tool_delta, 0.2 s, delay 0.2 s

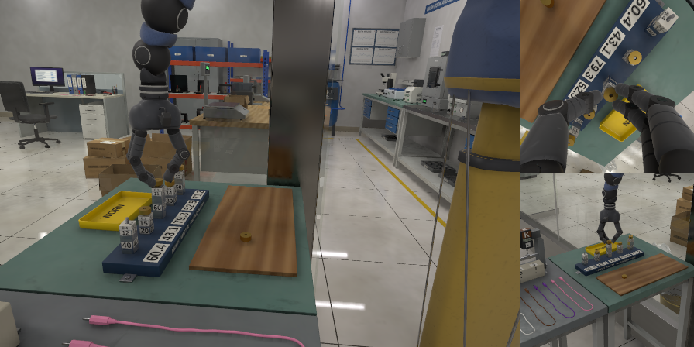R -230 242 718, 0 100 0, -87 0 -49, 19, tips 0 -20 175, 15 22 179, -15 20 178. Base. Camera 373, 1 31 95, 100 -3 0

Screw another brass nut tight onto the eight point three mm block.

R498500500500500488509t500495501i500503499m500504500 B500500500
